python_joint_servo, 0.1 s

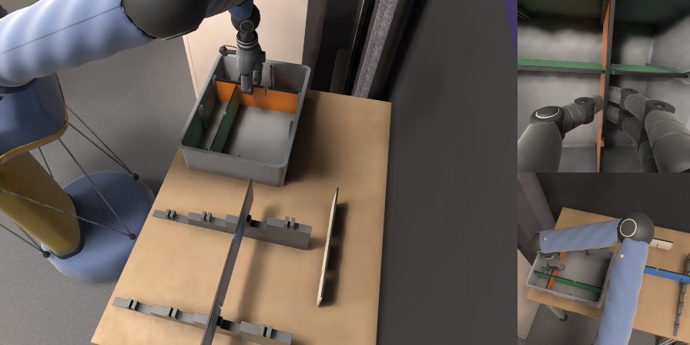R joints -54 141 43 114 -55 14 110, 721 -258 95, 5 6 -100, 65 76 8, 0, tips 0 -11 176, 15 10 178, -15 10 177. Torso joints 606. Base. Camera 362 -1062 928, 23 50 -83, 89 -45 -2
arm.servo_j([-0.944, 2.459, 0.751, 1.997, -0.954, 0.246, 1.922])
arm.gripper.move(0.000)
arm.move_thumb(0.000, -0.011, 0.176)
arm.move_index(0.015, 0.010, 0.178)
arm.move_middle(-0.015, 0.010, 0.177)
torso.move(0.606)
base.move(0.000, 0.000, 0.000)

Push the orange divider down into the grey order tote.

arm.servo_j([-0.953, 2.460, 0.747, 1.996, -0.945, 0.236, 1.922])
arm.move_thumb(0.000, 0.010, 0.165)
arm.move_index(0.015, -0.007, 0.170)
arm.move_middle(-0.015, -0.007, 0.170)
